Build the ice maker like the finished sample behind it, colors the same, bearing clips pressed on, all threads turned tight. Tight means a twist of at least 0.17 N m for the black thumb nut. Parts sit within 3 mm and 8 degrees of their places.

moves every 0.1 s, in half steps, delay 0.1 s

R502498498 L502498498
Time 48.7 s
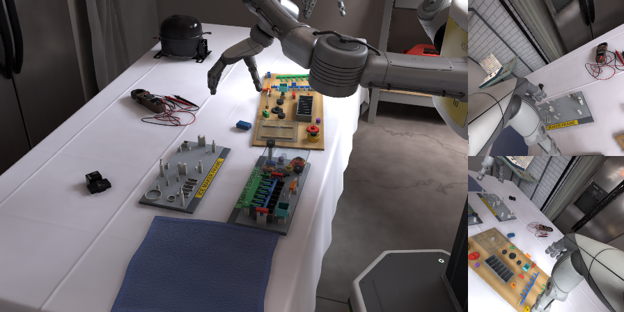C534 R578644679500600500400500499104t509490633i525612635m507613635r489613631e686570680 L503660574500600500600500502104t509510633i525388635m506387635r489387631e553609490

L510498485
L520498462
L531498437
L540498416
L550498397
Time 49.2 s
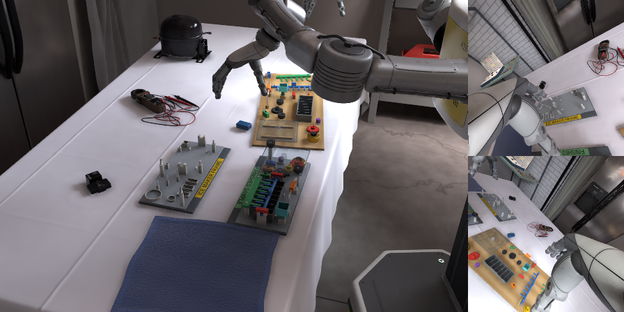C534 R578644679500600500400500499104t509490633i525612635m507613635r489613631e686570680 L508660565500600500600500502104t509510633i525388635m506387635r489387631e554608482

L560498380
L567498369
L570498359
L570498357e572500361
L573498355
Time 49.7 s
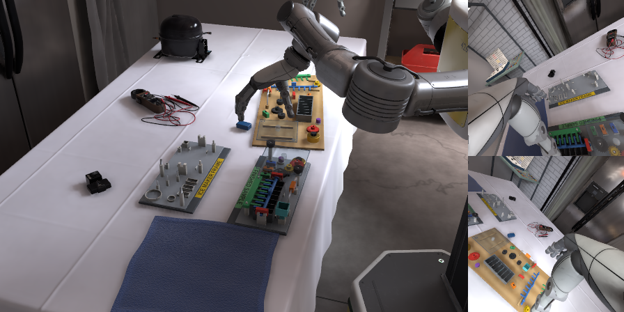C534 R578644679500600500400500499104t509490633i525612635m507613635r489613631e686570680 L523660533499600500600501502104t509510633i525388635m506387635r489387631e564607451

L572500357
L570500357
L570500357
L571498355
L570498363
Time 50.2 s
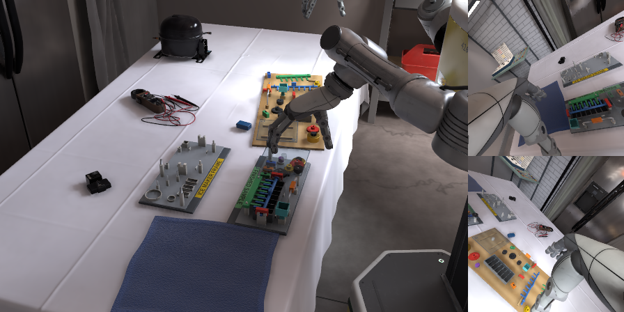C534 R578644679500600500400500499104t509490633i525612635m507613635r489613631e686570680 L541660497499600500600501501104t509510633i525388635m506387635r489387631e592605417

L562498374
L555498389
L547498405
L539498422
L531498437
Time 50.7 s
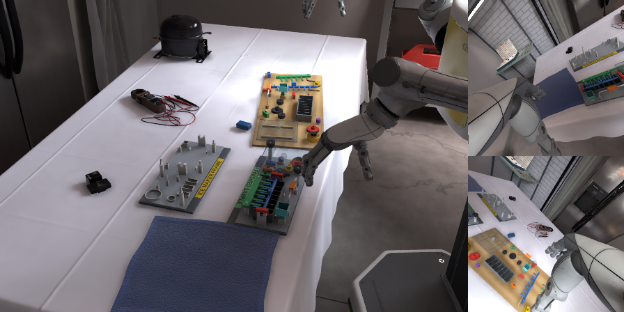C534 R578644679500600500400500499104t509490633i525612635m507613635r489613631e686570680 L555660467500600500600500501104t509510633i525388635m506387635r489387631e633597402

L521498458
L510500481
L502500496500500500500
hold
hold
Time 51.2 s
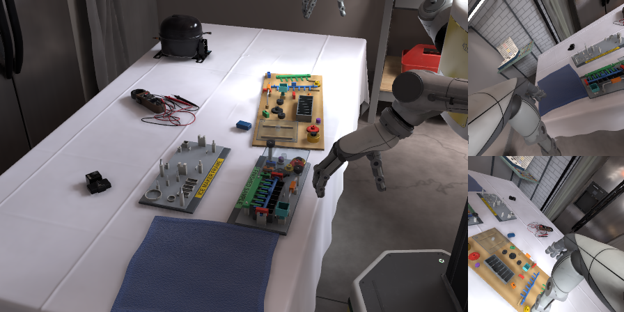C534 R578644679500600500400500499104t509490633i525612635m507613635r489613631e685570680 L559660460500600500600500501104t509510633i525388635m506387635r489387631e646593402

B502503499
B506509497
B512519493
B518529490
B524538487
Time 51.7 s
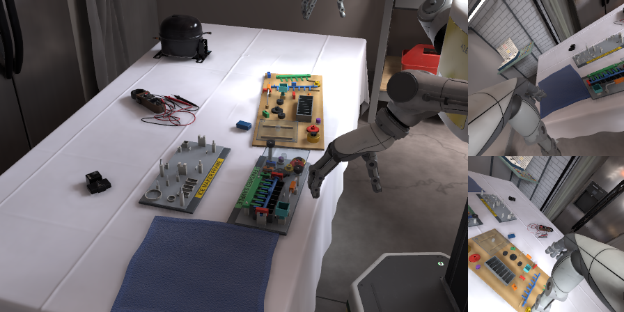C534 R577645676500600499400500500104t509490633i525612635m507613635r489613631e684570676 L555659458500600500600500500104t509510633i525388635m506387635r489387631e642593398

B528545485
B532550483
B535555481
B537558480
B538559479
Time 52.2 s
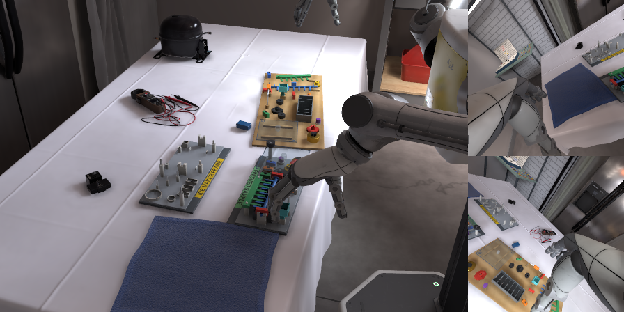C534 R568644656500600500400500506104t509490633i525612635m507613635r489613631e676570652 L533660439500600500600500494104t509510633i525388635m506387635r489387631e619593376

B538558480
B536556480
B533552482
B529546484
B525540487
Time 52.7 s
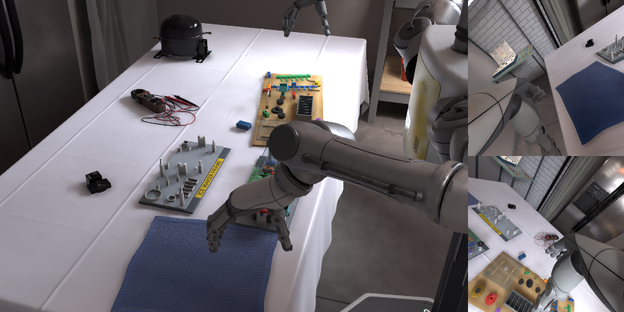C534 R557644633500600500401500513104t509490633i525612635m507613635r489613631e665570622 L506660419500600500599500487104t509510633i525388635m506387635r489387631e588593351

B520532489
B515523492
B508512495
hold
hold
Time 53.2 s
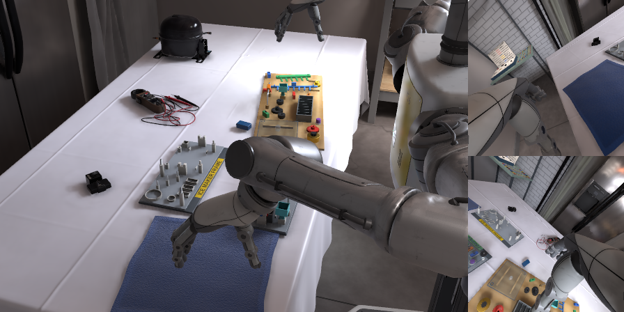C534 R551644624500600500401500516104t509490633i525612635m507613635r489613631e658570607 L494660412500600500599500484104t509510633i525388635m506387635r489387631e571593339

hold
hold
hold
hold
hold
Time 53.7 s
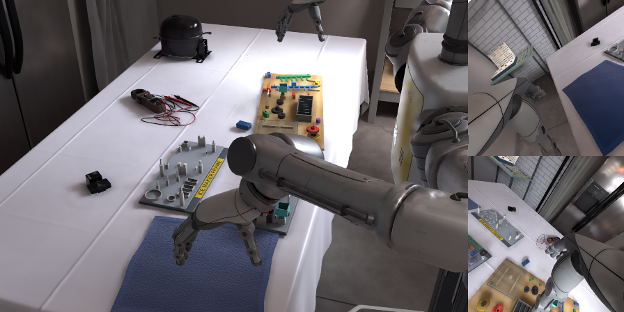C534 R552644624500600500401500516104t509490633i525612635m507613635r489613631e658570607 L495660412500600500599500484104t509510633i525388635m506387635r489387631e571593339

hold
hold
Rr500499500
Rr499481501
Rr499449488
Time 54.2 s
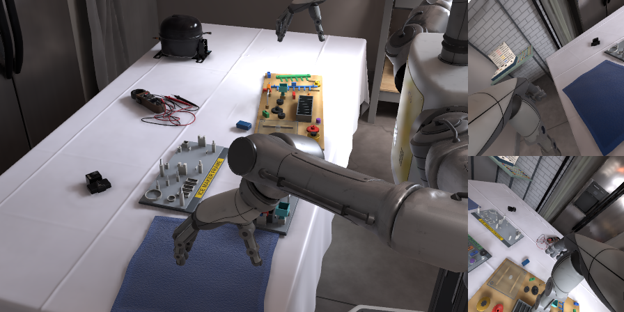C534 R552644625500600500401500516104t509490633i525612635m507613635r489612631e658570607 L495660412500600500599500484104t509510633i525388635m506387635r489387631e571593339

Ri501500500r500434456
Rr501451446
Rr502480457
hold
Rr501499493
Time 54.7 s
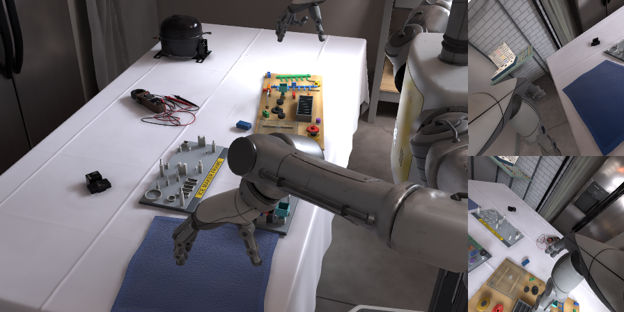C534 R552644625500600500401500516104t509490633i526612635m507613635r489542578e658570607 L495660412500600500599500484104t509510633i525388635m506387635r489387631e571593339

Rr500501495
R500498498
R494498495502496502500
R485496490504490504500e489496505
R476494485505484507500e483492506
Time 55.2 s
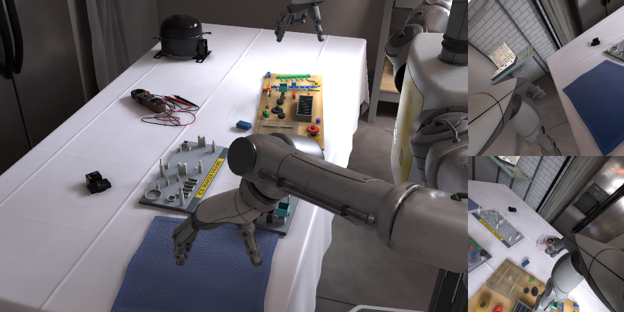C534 R551644624499600501401499514104t509490633i526612635m507613635r489543572e658570607 L495660412500600500599500484104t509510633i525388635m506387635r489387631e571593339

R468492478507480507500e477492509
R459492473509476511500e474494513
R451492470509474513500e468494515
R445490470510472515500e464494518
R439490467514470518500e460496520
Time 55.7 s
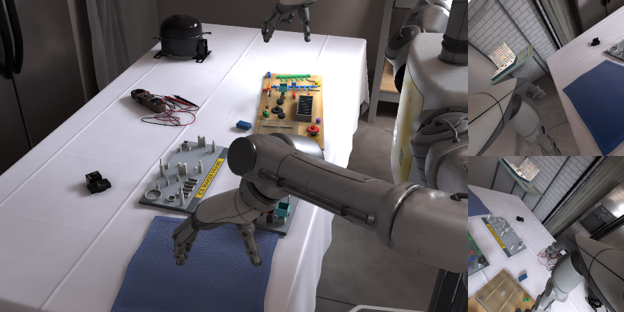C534 R540642618490599507401491493104t509490633i526612635m507613635r489543572e652568610 L495660412500600500599500484104t509510633i525388635m506387635r489387631e571593339

R435492467518470520500e457498523
R431496466520470522500e453504527
R431498468519472524500e451506527
R432502474522474523500e450512529
R436506481526478521500e450518533
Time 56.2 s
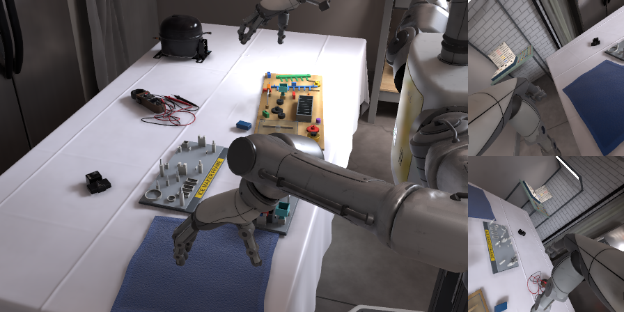C534 R521641610470594518409478465104t509490633i526612635m507613635r489543572e640567615 L495660412500600500599500484104t509510633i525388635m506387635r489387631e571593339

R439512489530484519500e450524535
R448522498532488516500e452530535
R459534509535492510500e454538535
R470542519536496504500e458544536
R485554528537500496500e464548536
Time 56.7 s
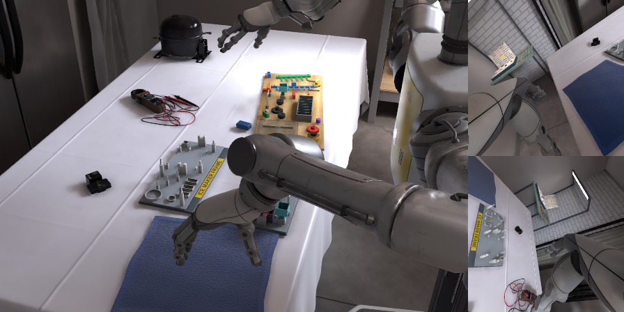C534 R506646611457582538417480448104t509490633i526612635m507613635r489543572e627573623 L495660412500600500599500484104t509510633i525388635m506387635r489387631e571593339

R496562534537502490500e467558539
R500560536530506483500e475576543
R500550538514512483500e487596547
R506536539498518484500e501610544
R518528540488520485500e516614536
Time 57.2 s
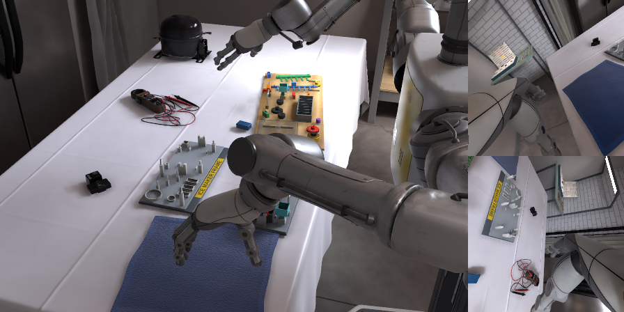C534 R505661621469576557413501451104t509490633i526612635m507613635r489543572e620589633 L495660412500600500599500484104t509510633i525388635m506387635r489387631e571593339

R536528538480518482500e531614528
R554532540476514479500e538610516
R570530536474510477500e549598508
R583530531475506475500e552588500 Le496502498
R592524524472502477500e559576493
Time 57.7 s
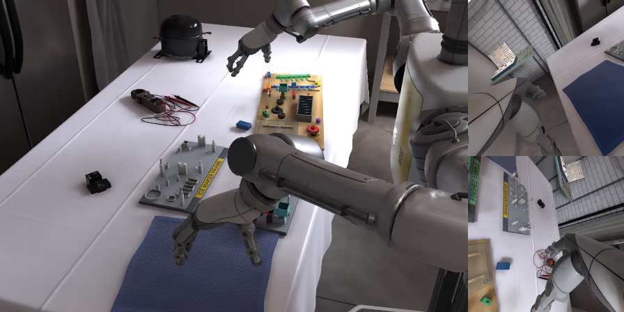C534 R518669630490590543409509460104t509490633i526612635m507613635r489543572e629618639 L495660412500600500599500484104t509510633i525388635m506387635r489387631e571593339

R596520519472498479500e560570487
R601512513472494483500e565560481 Le496500500
R602506509473492487500
R598500505475490491500
R594498503477488493500
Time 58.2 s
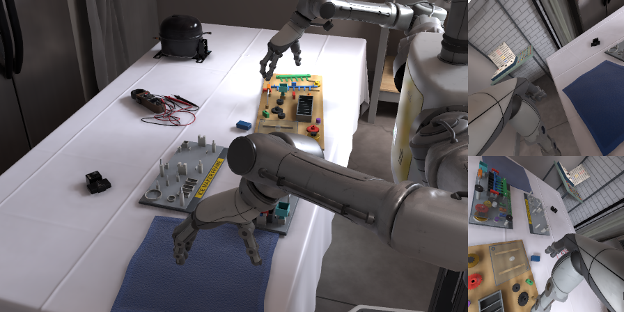C534 R544674633502598520412512453104t509490633i526612635m507613635r489543572e647637634 L495660412500600500599500484104t509510633i525388635m506387635r489387631e571593339

R589490500478488496500e555524472
R581488497482488498500e551514474
R571488496486490500500e545512475
R561488497488492501500e537512478
R549488495490492501500e530508481
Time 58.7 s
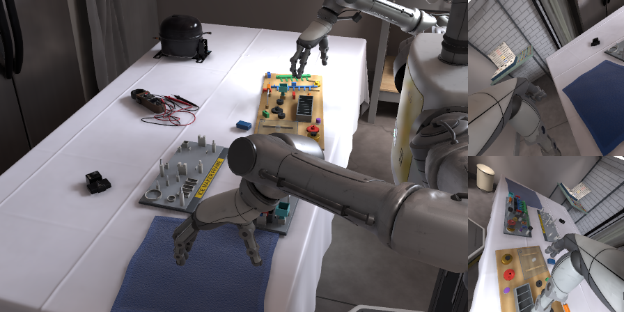C534 R565672633501600505418504443104t509490633i526612635m507613635r489543572e662646626 L495660412500600500599500484104t509510633i525388635m506387635r489387631e571593339

R537490496494494501500e520504486
R525492497496496502500
hold
R504498498
hold
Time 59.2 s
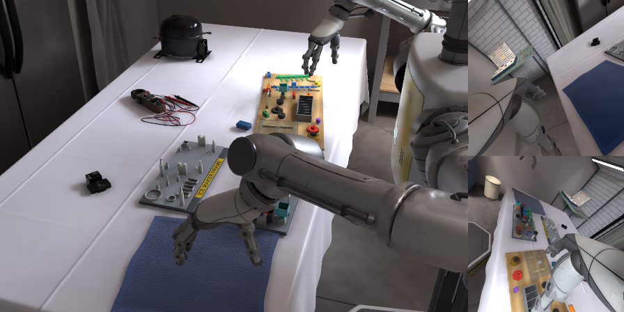C534 R572670632500600500420500439104t509490633i526612635m507613635r489543572e667647623 L495660412500600500599500484104t509510633i525388635m506387635r489387631e571593339

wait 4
R502498498
hold
hold
R502498498
hold
R502500498t500503501i500498501m500499500
R502520498t501507501i500495501m500495500
R502544498t502510501i500491501m500492500
R500572498498500500500t502511500i500491500m500489500
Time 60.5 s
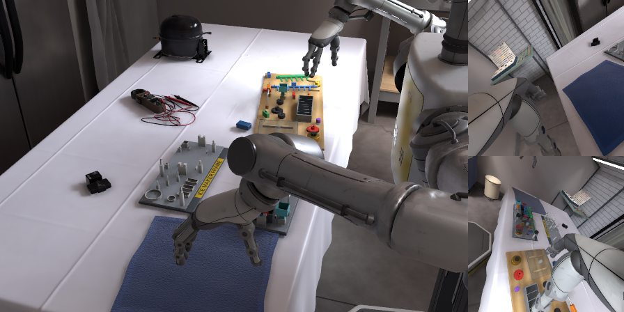C534 R572673632500600500420500440097t509495634i526607637m506610635r489543572e668648622 L495660412500600500599500484104t509510633i525388635m506387635r489387631e571593339

R500592498t502509499m500489500
R502606498t501509500m500489500
R504606498t501509500i500498498m500489500
R502594498t502510500i500494499m500489500e506532483
R502580498t502510500i500491500m500489500
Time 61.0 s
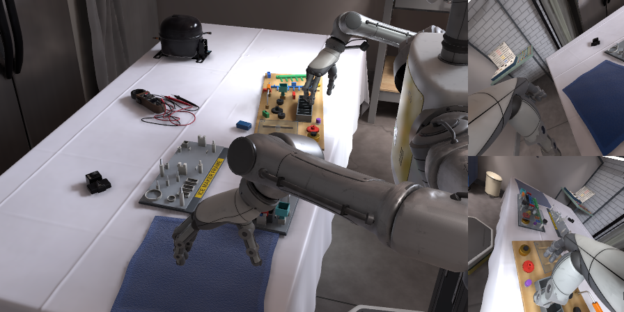C534 R572698631500600499420500440070t512510634i526598636m506593635r489543572e669658618 L495660412500600500599500484104t509510633i525388635m506387635r489387631e571593339

R502560498t502510500i500490500m500489500
R502544500t502509500i500489500m500489500
R502524500t501509500i500489500m500489500
R502508498t501508500i500489500m500489500
Rt501508500i500489500m500495500
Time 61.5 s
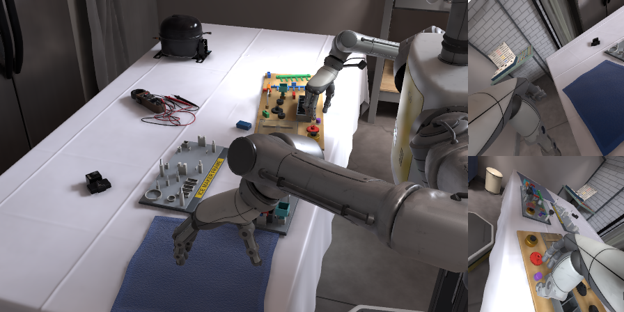C534 R572711632500600499420500440039t514524634i526582635m506576635r489543572e669663615 L495660412500600500599500484104t509510633i525388635m506387635r489387631e571593339

Rt500502500i500489500m500496500
Rt500502500i500495500
Rt500501500
Rt501516496i499494498m500492497r500500498
Rt500501500i500498500m501500500r500500499
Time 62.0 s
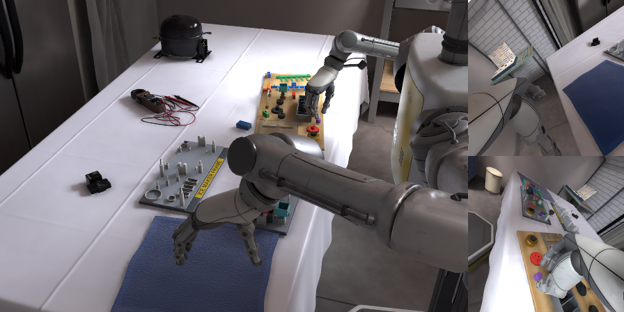C534 R572711631500600499420500440025t515529634i526572635m506570635r489543572e669663615 L495660412500600500599500484104t509510633i525388635m506387635r489387631e571593339

Rt500504499i500497499m500498499
Rt499494502i501502501m500504502r500500501
Rm500502501
R502504500i500502501
R502510500502498500500m500501500
R500516500
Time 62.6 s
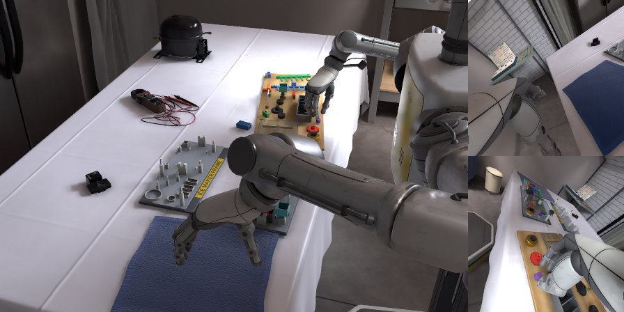C534 R572711632500600499420500440022t515531634i526570635m507569636r489543571e669664615 L495660412500600500599500484104t509510633i525388635m506387635r489387631e571593339

R500518498
R502516498
R502512500
R502510500
R500506500
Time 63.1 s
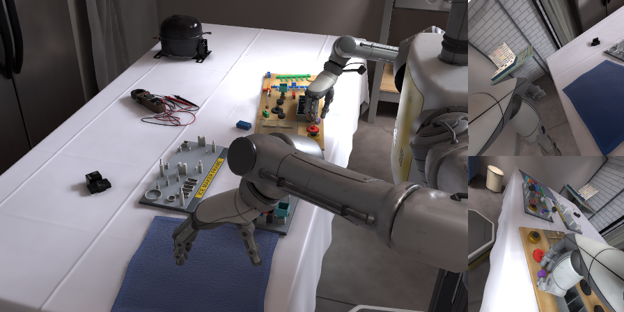C534 R572715632500600500421500439023t515531634i526570636m507570635r489543571e669665614 L495660412500600500599500484104t509510633i525388635m506387635r489387631e571593339

R500502498
hold
hold
R502498500
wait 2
Rt501504500i500496500m500497500
Rt501505500i500494500m500495500
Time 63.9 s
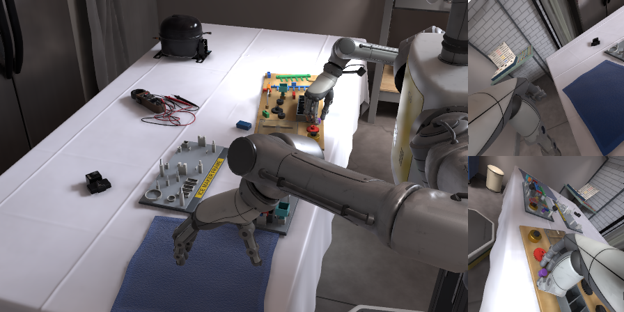C534 R572717632500600500421500439023t515531634i526570636m507570635r489543571e669666614 L495660412500600500599500484104t509510633i525388635m506387635r489387631e571593339

Rt501505500i500494500m500495500
Rt501504500i500494500m500495500
Rt501504500i500494500m500495500
Rt501504500i500493500m500495500
Rt500499500i500499499m500494500
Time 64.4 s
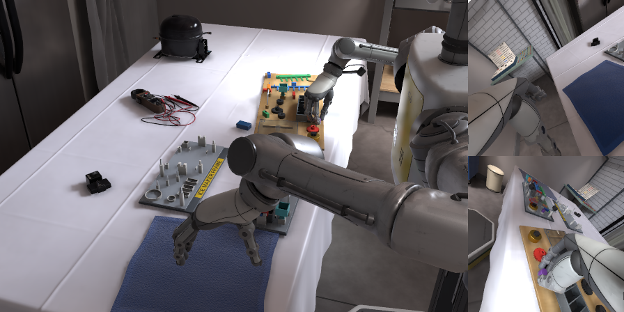C534 R572717632500600500421500439010t516537635i526563636m507563636r489543571e669666614 L495660412500600500599500484104t509510633i525388635m506387635r489387631e571593339

Rt501506498i499496498m500498498
Rt501514495i498494497m500496497r500500497
Rt502516495
Rt501514496r500500497
Rt501512497i499493498m500495498r500500497
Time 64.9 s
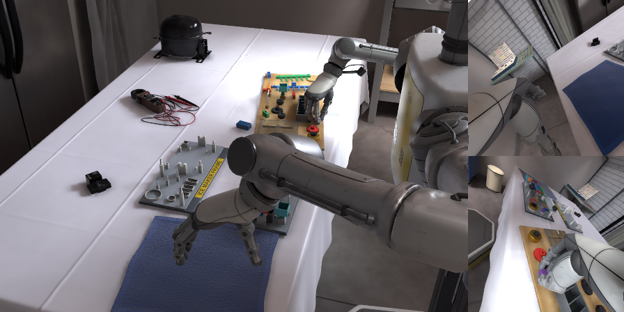C534 R572717632500600500421500439007t516538634i526561636m507561635r489543569e669666614 L495660412500600500599500484104t509510633i525388635m506387635r489387631e571593339

Rt501512497r500500497
Rt501512497r500500497
Rt501512496r500501497
R502492500t501512496r500501497
R502478498
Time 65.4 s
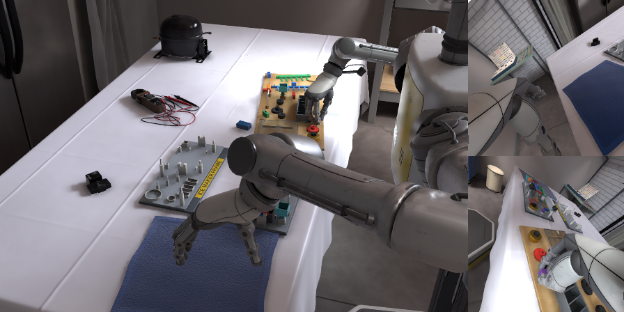C534 R572716632500600500421500439007t516538634i526561636m507562635r489544565e669666614 L495660412500600500599500484104t509510633i525388635m506387635r489387631e571593339

R500456498t501512496r500501497
R498436496500498500500
R482426482500496500500
R453432454500490500500t501513496i498492497m499494497r500502499
R425450431498486502500t501515495i498491497m499493497
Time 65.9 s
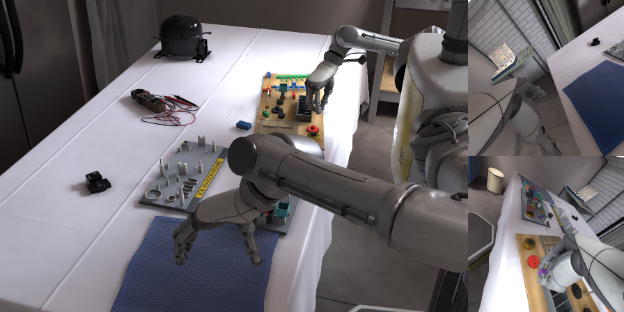C534 R570705630500600501422500438007t517538634i526561636m507562635r489545561e668661617 L495660412500600500599500484104t509510633i525388635m506387635r489387631e571593339

R409472415498486502500t502516494i497490496
R402488406498486502500t502517494
R400496404498484502500t502517494
R398498404498484502500t502516494
R398498404498484504500t501516494
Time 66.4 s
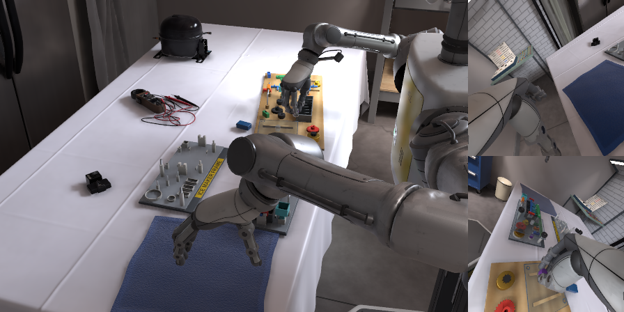C534 R547698609500600500430500428006t517539634i526561636m506561635r489547560e649658629 L495660412500600500599500484104t509510633i525388635m506387635r489387631e571593339

R398498406498484504500t501516494e373526520
R398498406498484504500t501516495e364538507
R398498404498486504500t501516495e360542494
R398498404498486504500t501516495e357546482
R398498402498484504500t501516494e354546470
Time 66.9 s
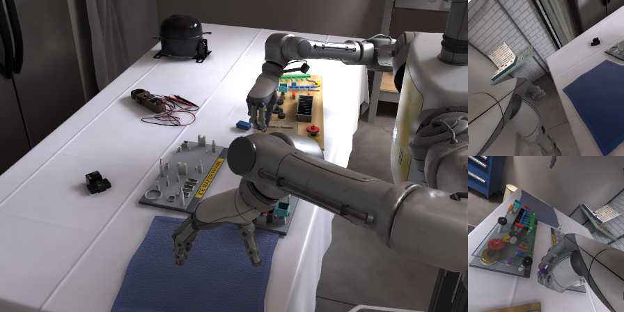C534 R521698585500600499441499419006t517539634i526561636m506561635r489547560e615664633 L495660412500600500599500484104t509510633i525388635m506387635r489387631e571593339

R396500402498484504500t501516494e356542458
R396498404500484504500t501516494e359536446
R398498404500484504500t501516494
R398498402498484502500t501516494
R398500402498486502500t501516495
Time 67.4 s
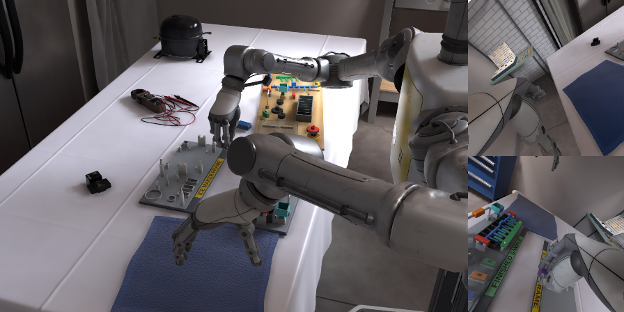C534 R494698561499600498453498412006t517539634i526561636m506561635r489547560e579673623 L495660412500600500599500484104t509510633i525388635m506387635r489387631e571593339

R398500404498486504500t501516495
R400500406498484504500t501516495
R405504411500484504500t501516494
R416516420500486504500t501516494
R438534441500490504500t501516494
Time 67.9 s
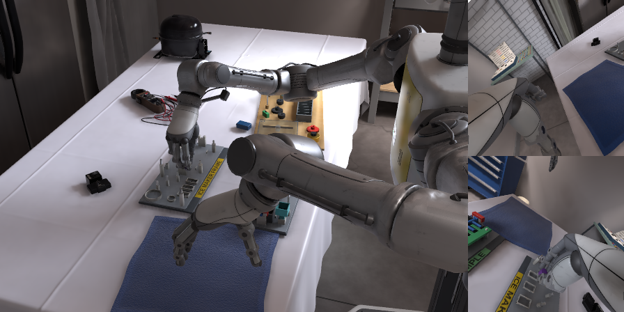C534 R468698537500600497465497406006t517539634i526561636m506561635r489547560e548672603 L495660412500600500599500484104t509510633i525388635m506387635r489387631e572593339

R467552468500494502500t501516494
R489556489t500516495
R498548498t500516495
R502530498t500516495
R502514500t500516494
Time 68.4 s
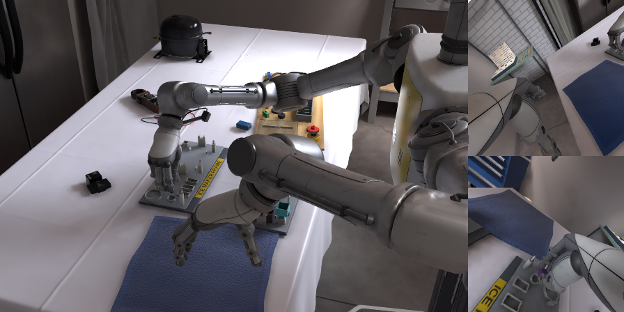C534 R459710529499600496470496405006t517539634i526561636m506561635r489547560e542674592 L495660412500600500599500484104t509510633i525388635m506387635r489387631e572593339

Rt500516494
Rt500516494
Rt500516494
Rt500516494
Rt500516494
Rt500516495
Rt500516495
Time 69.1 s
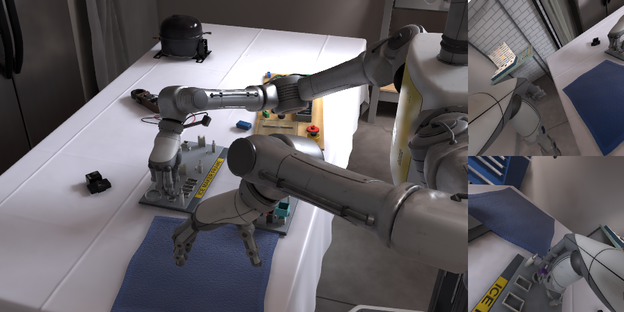C534 R459712529499600496470496405006t517539634i526561636m506561635r489547560e542675592 L495660412500600500599500484104t509510633i525388635m506387635r489387631e572593339

Rt500516495
Rt500516494
Rt500516494
Rt500516494
R504498502t500516494
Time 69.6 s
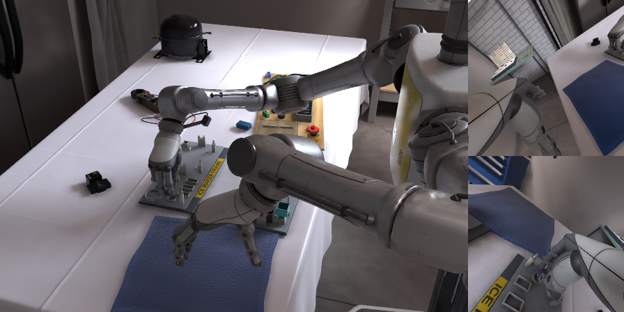C534 R459712529499600496470496405006t517539634i526561636m506561635r489547560e542675592 L495660412500600500599500484104t509510633i525388635m506387635r489387631e572593339

Rt499516494
Rt499516494
R502498502t499516495
Rt499516495
Rt499516495
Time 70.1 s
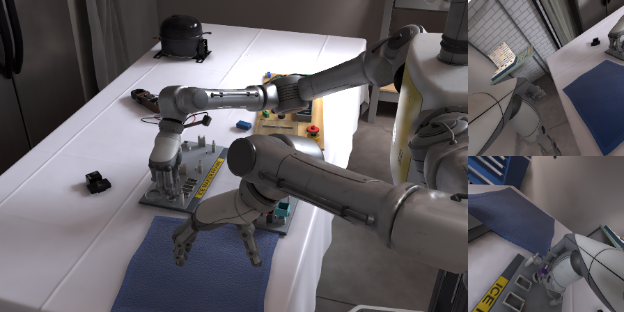C534 R459712529499600496470496405006t517539634i526561636m506561635r489547560e542675592 L495660412500600500599500484104t509510633i525388635m506387635r489387631e572593339

R502502502t499516494
R504506504t499516494
R504510504498500502500t499516494
R504510502t499516494
R502510502t499516494
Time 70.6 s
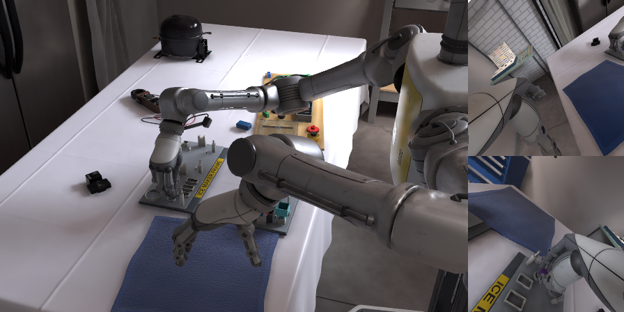C534 R459713529498600496470495405006t517539634i526561636m506561635r489547560e543676592 L495660412500600500599500484104t509510633i525388635m506387635r489387631e572593339

R502508500t499516494
R502506500t499516494
R502506502t499516495
Rt499516495
Rt499516495
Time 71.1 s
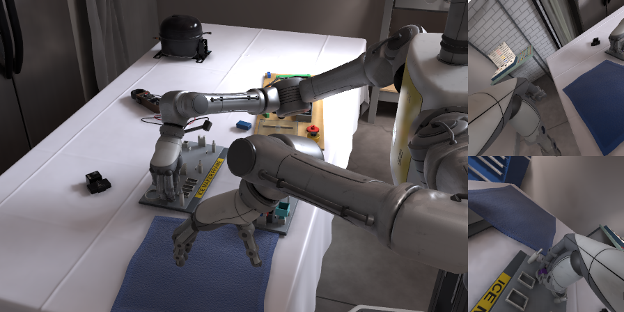C534 R459716529498600496470495405006t517539634i526561636m506561635r489547560e544677592 L495660412500600500599500484104t509510633i525388635m506387635r489387631e572593339

Rt499516494
Rt499516494
Rt499514495i498490497m500495498
Rt499506498i499496499m500498499
Rt500499500i500500499m500501500
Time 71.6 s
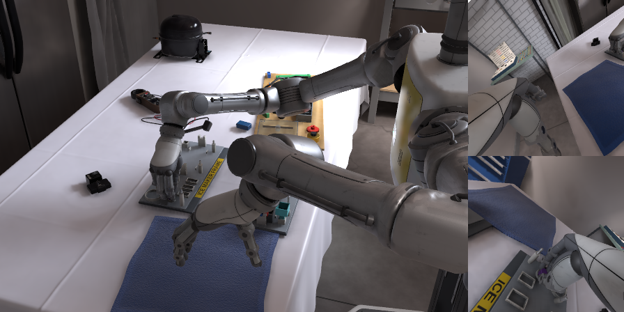C534 R459716529498600496470495405006t517539634i526562636m506561635r489547560e544677592 L495660412500600500599500484104t509510633i525388635m506387635r489387631e572593339

Ri500501500
Rm500501500
Rt500499500i500501500m500501500
Rt500498500i499502500m500502500
Rt499494500i499507499m500507500r500499502
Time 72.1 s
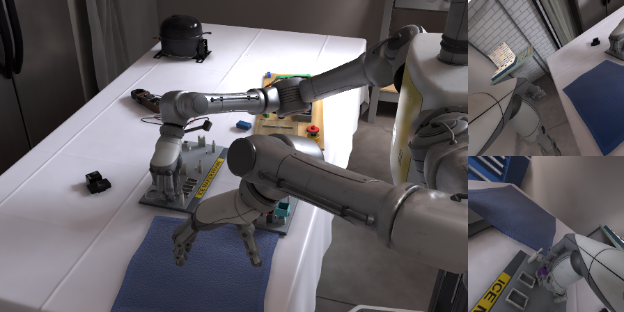C534 R459716530498600496470495405010t516536634i526564636m506562635r489547560e544677592 L495660412500600500599500484104t509510633i525388635m506387635r489387631e572593339

Rt499491500i499511499m500512500r500498505
Rt498490500i500511499m500512500r500499506
Rt498489500i500510500m500511500r500499506
Rt498489500i501510500m500510500r500499505
Rt499493500r500498504
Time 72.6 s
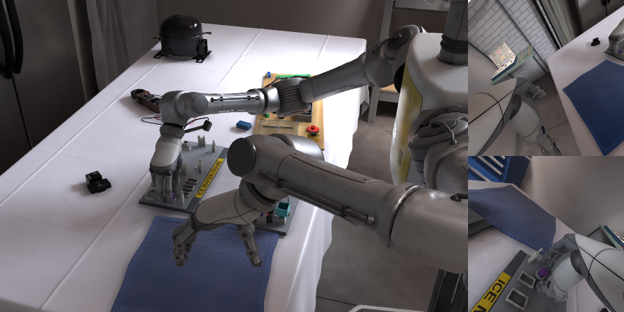C534 R459716529498600496470495405038t514524634i525577635m506577635r489545567e544677592 L495660412500600500599500484104t509510633i525388635m506387635r489387631e572593339

Ri500504500r500499503
hold
Rr500500501
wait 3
R502486500
R502472500
R504450502
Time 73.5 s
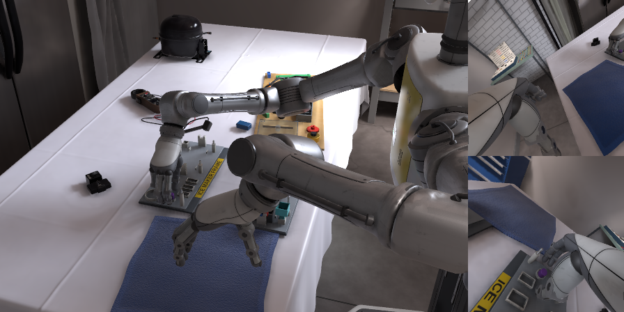C534 R459715529498600496470495405048t513518634i525583635m506583635r489544571e544677592 L495660412500600500599500484104t509510633i525388635m506387635r489387631e572593339

R506434503
R524428517
R552434538500502498500
R580452561
R600474574502502498500
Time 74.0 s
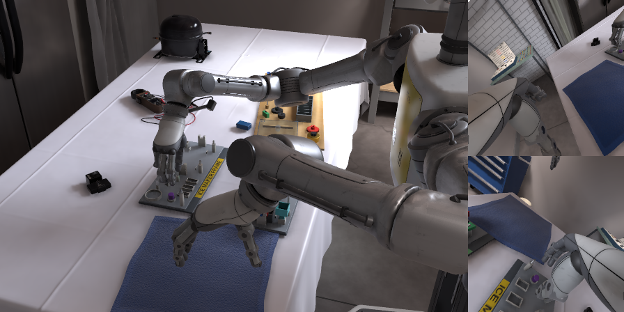C534 R464700533498600496469496405048t513518634i525583635m506583635r489544571e545672599 L495660412500600500599500484104t509510633i525388635m506387635r489387631e572593339

R610490579502502498500
R610498581500502498500
R610502581500502496500
R610502581500502496500e613494565
R612500581500502498500e618488558
